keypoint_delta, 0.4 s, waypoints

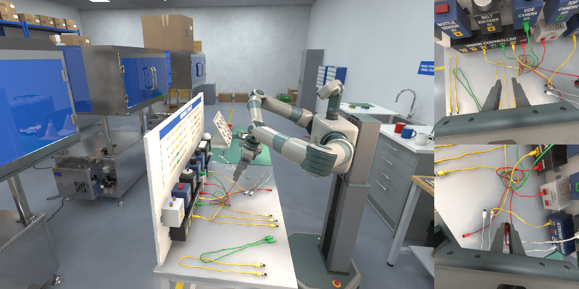R 164 627 1294, -24 97 9, -78 -24 57, 12. L 96 565 1050, -34 94 5, 12 -1 99, 30. Base. Camera 1623, 0 35 94, 100 0 0

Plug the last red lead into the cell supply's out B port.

R486485490420472497462480498 L500500500 B500500500
